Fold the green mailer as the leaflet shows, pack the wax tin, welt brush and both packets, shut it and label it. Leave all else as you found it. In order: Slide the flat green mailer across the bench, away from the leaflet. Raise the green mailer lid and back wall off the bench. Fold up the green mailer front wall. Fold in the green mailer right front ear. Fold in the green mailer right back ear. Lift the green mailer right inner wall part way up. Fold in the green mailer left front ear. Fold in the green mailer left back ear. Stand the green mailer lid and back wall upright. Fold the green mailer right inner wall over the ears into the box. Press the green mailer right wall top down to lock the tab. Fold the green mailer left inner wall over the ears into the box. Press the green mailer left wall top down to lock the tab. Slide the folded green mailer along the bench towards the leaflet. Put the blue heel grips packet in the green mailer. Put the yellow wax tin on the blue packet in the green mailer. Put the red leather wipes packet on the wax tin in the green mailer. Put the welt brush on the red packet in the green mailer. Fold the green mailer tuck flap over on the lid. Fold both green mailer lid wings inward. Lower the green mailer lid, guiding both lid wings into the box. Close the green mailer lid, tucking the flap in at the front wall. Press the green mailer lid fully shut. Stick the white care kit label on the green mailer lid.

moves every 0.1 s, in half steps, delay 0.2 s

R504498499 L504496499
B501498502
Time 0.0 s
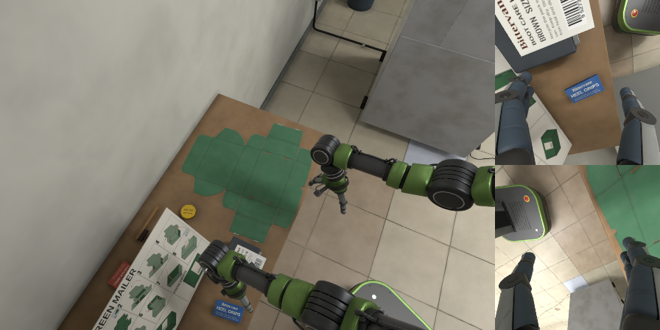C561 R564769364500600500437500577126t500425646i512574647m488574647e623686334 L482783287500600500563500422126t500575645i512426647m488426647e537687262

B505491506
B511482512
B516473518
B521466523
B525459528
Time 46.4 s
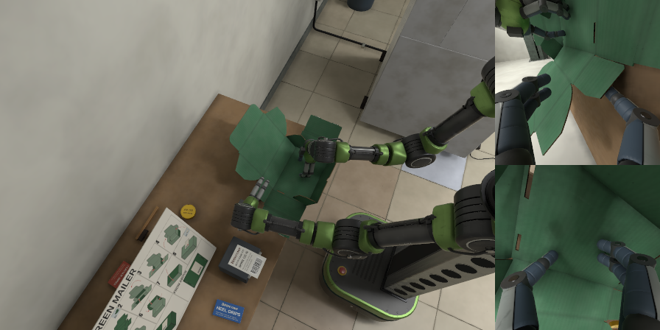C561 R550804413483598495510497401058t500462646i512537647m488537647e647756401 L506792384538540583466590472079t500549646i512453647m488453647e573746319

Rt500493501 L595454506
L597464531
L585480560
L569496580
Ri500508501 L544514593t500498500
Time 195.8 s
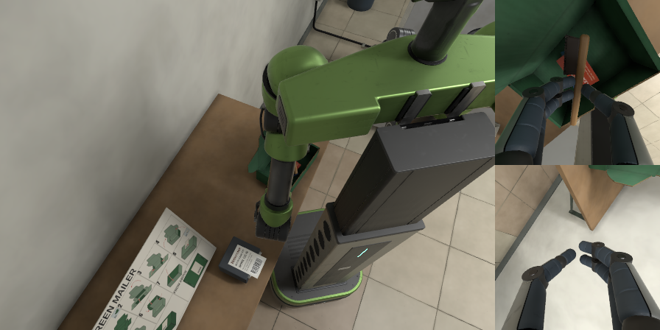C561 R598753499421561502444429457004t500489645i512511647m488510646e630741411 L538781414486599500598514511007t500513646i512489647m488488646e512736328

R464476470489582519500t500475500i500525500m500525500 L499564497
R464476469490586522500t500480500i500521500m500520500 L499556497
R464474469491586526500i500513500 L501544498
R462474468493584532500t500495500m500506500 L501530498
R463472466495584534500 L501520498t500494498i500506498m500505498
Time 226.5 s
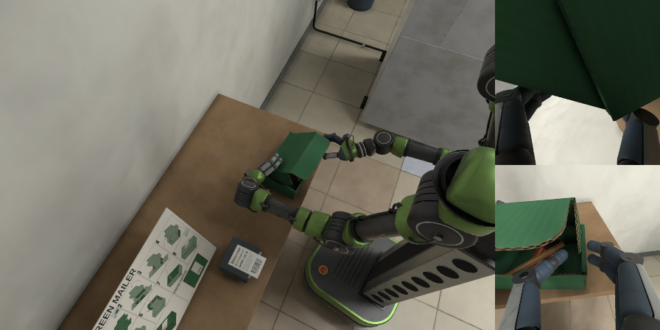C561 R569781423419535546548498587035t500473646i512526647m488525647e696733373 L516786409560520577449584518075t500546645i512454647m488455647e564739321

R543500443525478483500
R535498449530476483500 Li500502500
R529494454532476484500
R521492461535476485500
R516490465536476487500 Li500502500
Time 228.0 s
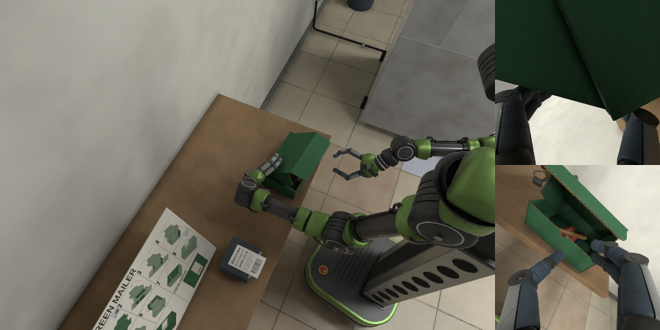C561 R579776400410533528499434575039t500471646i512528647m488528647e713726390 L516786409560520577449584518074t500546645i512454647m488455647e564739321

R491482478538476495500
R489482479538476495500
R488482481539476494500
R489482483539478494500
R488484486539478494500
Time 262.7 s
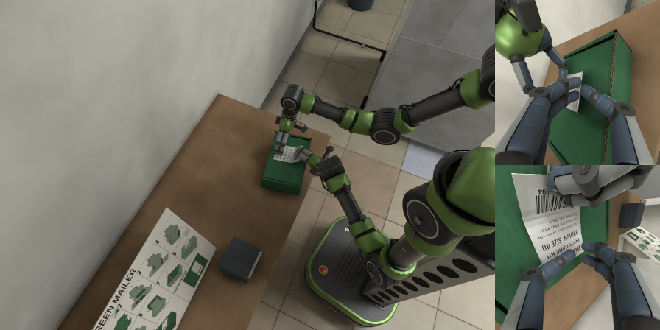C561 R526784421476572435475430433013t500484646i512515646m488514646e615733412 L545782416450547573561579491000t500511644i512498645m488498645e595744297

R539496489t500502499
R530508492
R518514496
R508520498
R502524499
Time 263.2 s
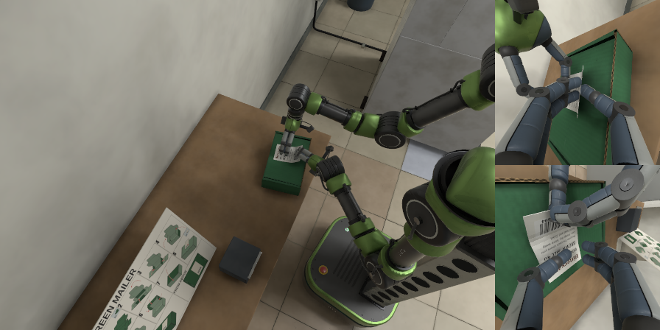C561 R532783419476572435475430433014t500483646i512515646m488514646e620736410 L545782416450547573561579491000t500511644i512498645m488498645e595744297

R502520499
Lt500496498i500505498m500504498
Rt500494502 L502496499t500498499i500502499m500501499
Rt500492503 L502492499t500500499i500499500m500499500
Rt500490504 L502490499t500501500i500498500m500497501
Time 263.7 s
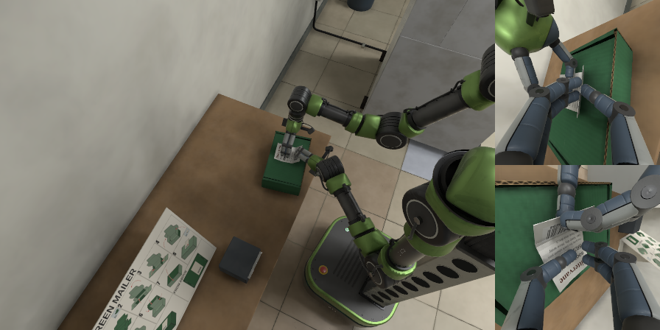C561 R532786419476572435475430433006t500491643i512515646m488514646e620736410 L545783416450547573561579491000t500512644i512498645m488499645e595744297

Rt500488504 L504490498t500502500i500496500m500495501
Rt500487505 Lt500503499i500495500m500494500
Rt500486505 Lt500505500i500490501m500490501
Rt500485505 L513494498t500505500i500491501m500491501
Rt500484505 L522496496t500504500i500492501m500493501
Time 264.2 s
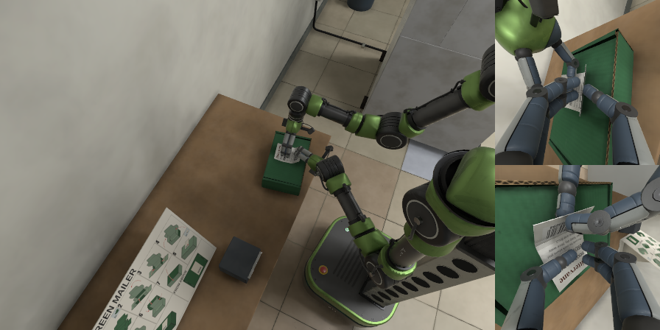C561 R532786419476572435475430433007t500490643i512515646m488514646e620736410 L545782416450547573561579491007t500518645i512494645m488493645e595744297

Rt500483505 L530496494t500502500i500496501m500496501
Rt500482505 L534494492
Rt500481506 L527496491
Rt500480506 L517498494t500499500i500499500m500499500
hold
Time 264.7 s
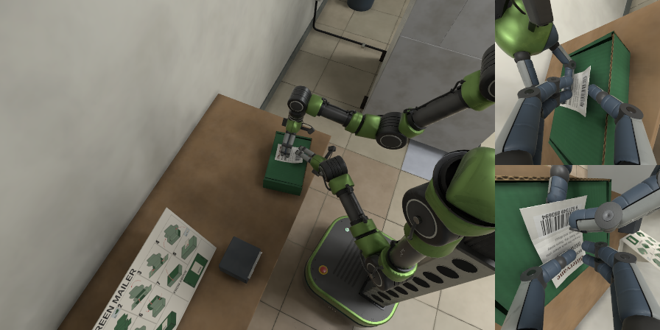C561 R532785419476572435475430433008t500489644i512515646m488514646e620736410 L549781415450546573560579491021t500523645i512485646m488485647e595744295

Rt500479505
Rt500479505
Rt500478505 Lt500499500
Rt500477505
Lt500498500
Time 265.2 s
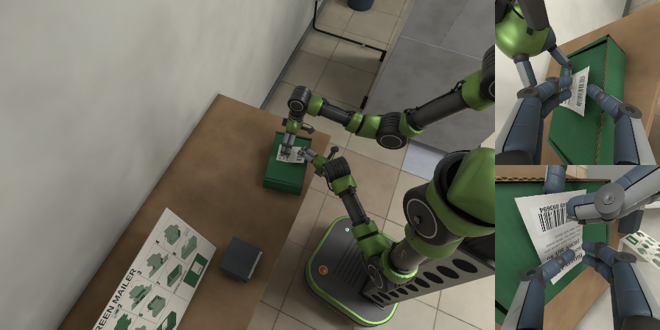C561 R532785419476572435475430433009t500488645i512515646m488514646e620736410 L550781415450546573560579491021t500522646i512484646m488484647e595744294

Rt500476505 Lt500496500
Rt500476505
R502516499t500475505
R502520499
R502522499t500474505
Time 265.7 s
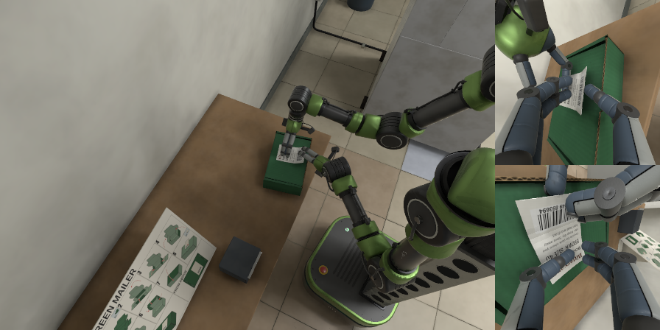C561 R532785419476572435475430433010t500487645i512515646m488514646e620736410 L550781415450547573561579491017t500518646i512484646m488484647e595744294

hold
Rt500473505 L503500501
Rt500472505 L510498497
Rt500471505 L514498497
Rt500470505
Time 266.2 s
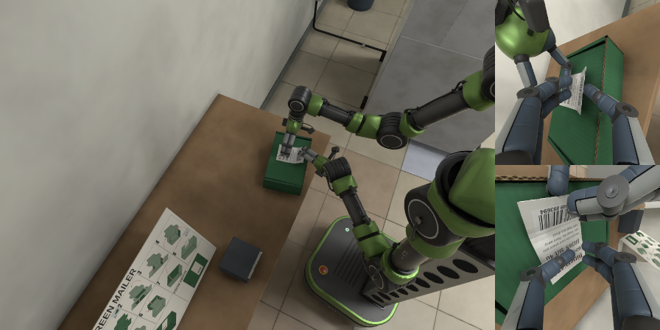C561 R532785419476572435476430433009t500488644i512515646m488514646e620736410 L550781415450547573560579491016t500517646i512484646m488484647e595744294

Rt500469506
Rt500468506
hold
R503522496t500467505
Rt500466505
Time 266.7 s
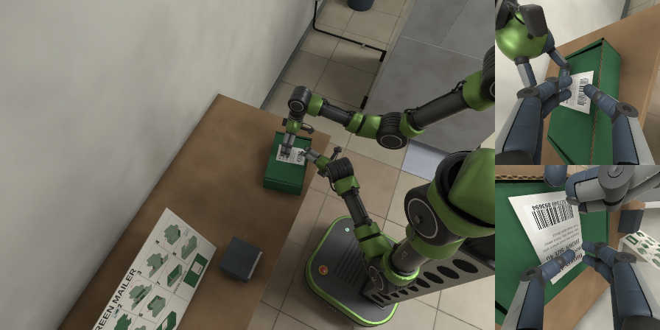C561 R532785419475572435476430433010t500487644i512515646m488514646e620736410 L552781414450547573560579491016t500517646i512484646m488484647e595744293

hold
R504522498t500465505
L496502502
Rt500465505
L497502504
Rt500464505
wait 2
R502502499 L508480480t500503500i500496500m500496500
R498484501501498497500 L520460459t500512500i500488500m500488500
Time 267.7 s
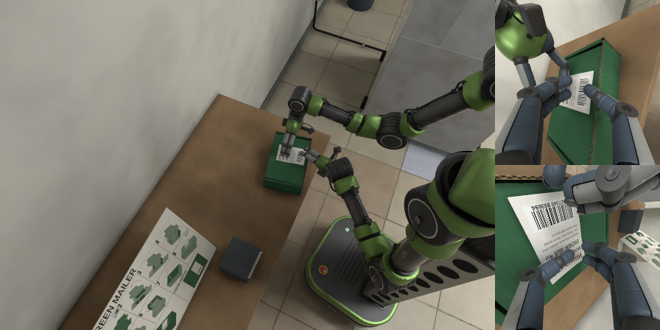C561 R532785419475572435476430433010t500487644i512515646m488514646e620736410 L552781414450546573560579491016t500517646i512484646m488484647e595744293

R485482505 L524450437t500511500
R471488510t500470503 L524448423
R473504509t500476502 L520454414
R483518506t500482501 L514458411
R490530503t500486501 L510460408
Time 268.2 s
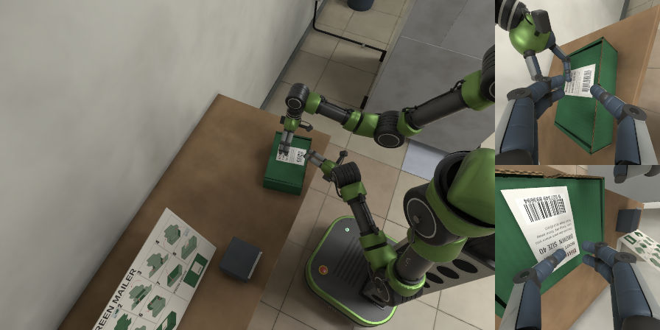C561 R529781420477572435476431432025t500472648i512515646m488514646e617734411 L556773403450547573561579491039t500529646i512473646m488473647e599741282

R496536500t500488502 L507462411
R495534498t500488502 L505474435
R496526496498500501500t500487503 L502486463
R495508494t500486504
R500490491t500486504
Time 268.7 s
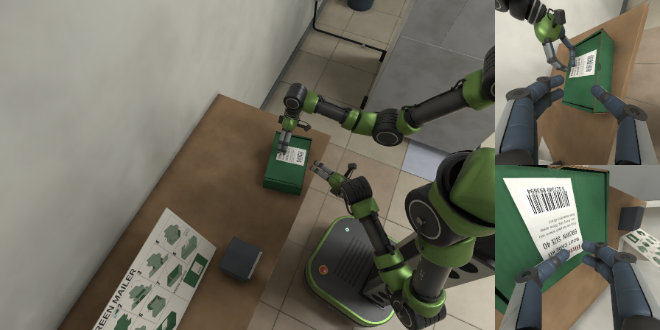C561 R528783421477573435476431432016t500481646i512515646m488514646e616734412 L558766388450547573560579491039t500529646i512472646m488472647e606736269

R531486482
R564490475t500489503
R567504478t500494501
R549516487t500497501
R526526494t500499500
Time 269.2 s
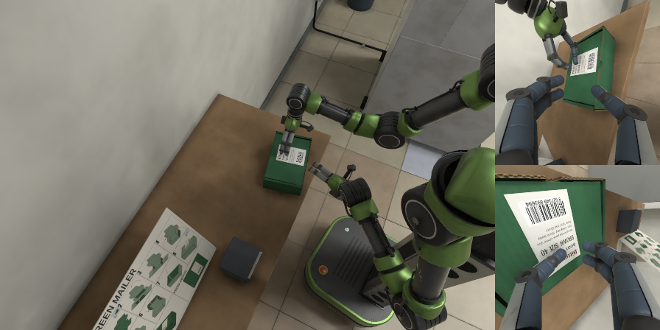C561 R534782418476572435476431432023t500474649i512515646m488514646e622737409 L557766387450547573561579491039t500529646i512472646m488472647e606736268

R512532496t500501500
R505530497t500499500
R504520494t500497500
R503498492
R508480489
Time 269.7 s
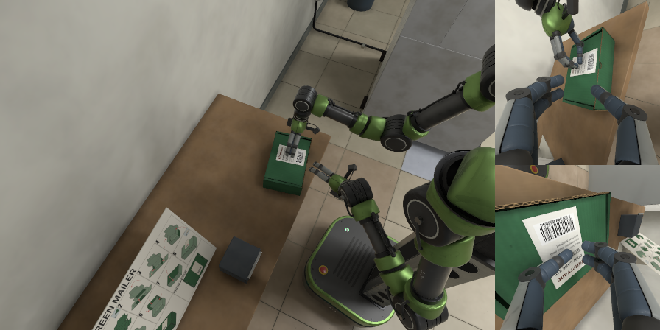C561 R537785419476572435476431432011t500486645i512515646m488514646e625738409 L557766387450547573561579491039t500529646i512472646m488472647e606736268

R538476483t500493503
R566480480
R565496483t500503499
R544512489t500505498
R520524495t500505498
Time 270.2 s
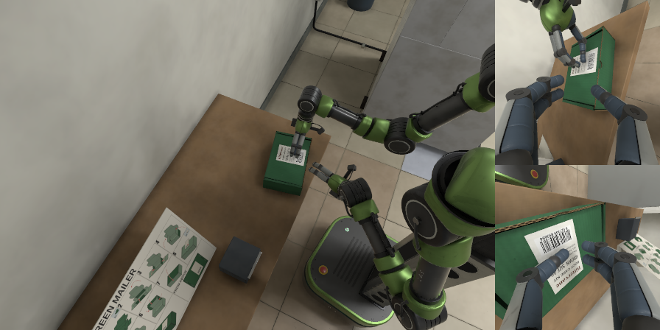C561 R544782416477572435476431432018t500479647i512515646m488514646e631741406 L557766387450547573561579491039t500529646i512472646m488472647e606736268

R505528497
R502522499
R502508499
R504486498
R504466503t500491502i500504500m500505500
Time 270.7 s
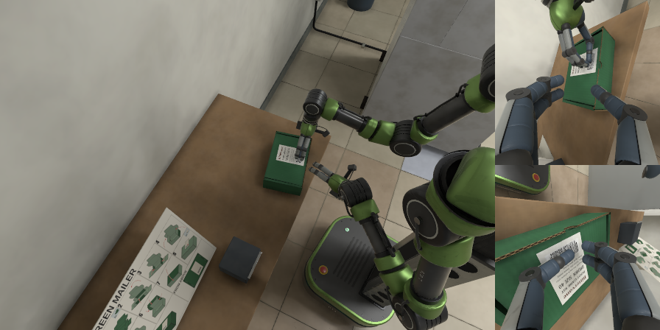C561 R546785416477572435476431432009t500488644i512515646m488514646e633741405 L557766387450547573561579491039t500529646i512472646m488472647e606736268

R511458535t500481501i500513500m500513500
R519462573t500486500m500513500
R527472603t500492500
R533478615
R536480621
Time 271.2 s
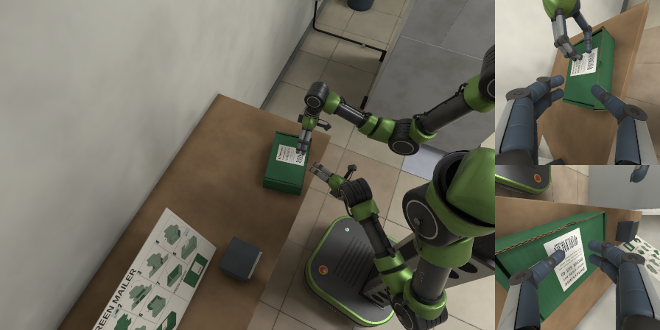C561 R548779424477572435476430432038t500471645i512526646m488526647e632740408 L557766387450547573561579491039t500529646i512472646m488472647e606736268

R535478624
R534478622
R533480615
R526486583
R517492547
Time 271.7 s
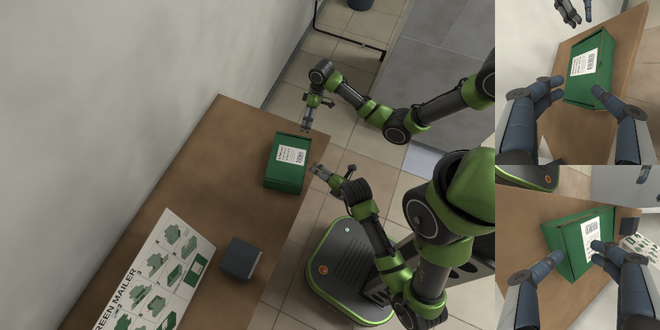C561 R554775448477572434476430433040t500471646i512527646m488528647e629737418 L557766387450547573561579491039t500529646i512472646m488472647e606736268

hold
hold
hold
hold
hold
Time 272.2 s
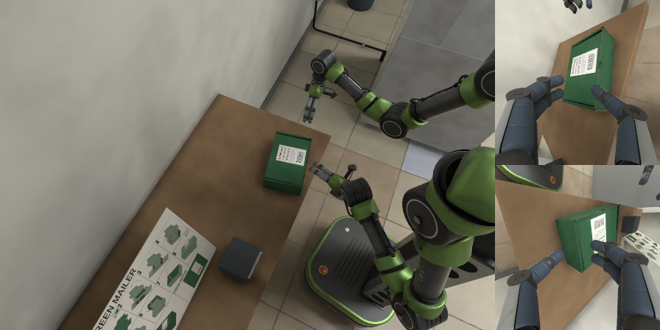C561 R556775454477572434476430432040t500471646i512527646m488528647e628736421 L557766387450547573561579491039t500529646i512472646m488472647e606736268

hold
L504498498
hold
L503498496
hold
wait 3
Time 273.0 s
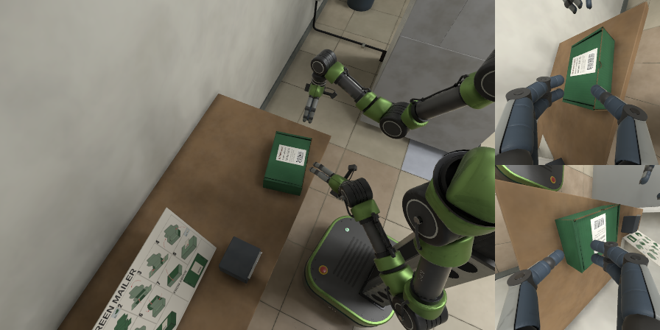C561 R556775454477572435476430432040t500471646i512527646m488528647e628736421 L558766387450547573561579491039t500529646i512472646m488472647e606735268

hold
hold
hold
hold
hold
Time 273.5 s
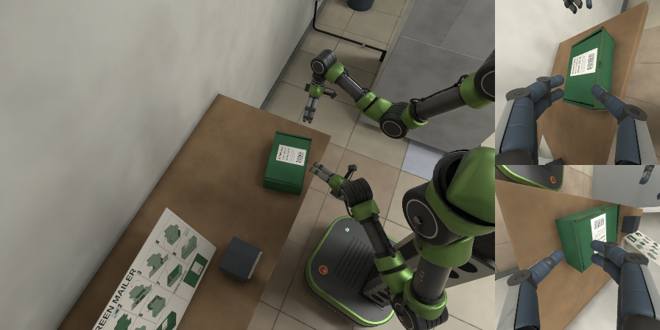C561 R556775454477572435476430432040t500471646i512527646m488528647e628736421 L558766387450547573561579491039t500529646i512472646m488472647e606735268

done
